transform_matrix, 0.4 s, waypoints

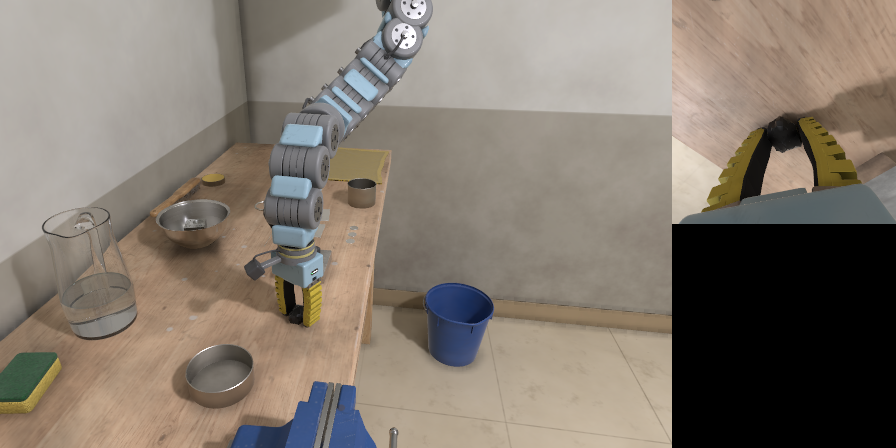R 656 60 8, 1 0 -100, -15 -99 0, 36. Base. Camera 1219 456 551, -77 -44 -46, -49 87 0
matrix: 0.988 -0.155 0.007 0.656 -0.155 -0.988 0.002 0.060 0.007 -0.003 -1.000 0.008; gripper: 0.036
base: 0.000 0.000 0.000

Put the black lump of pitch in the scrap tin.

matrix: 0.989 -0.149 0.008 0.656 -0.149 -0.989 0.003 0.060 0.007 -0.004 -1.000 0.017; gripper: 0.030
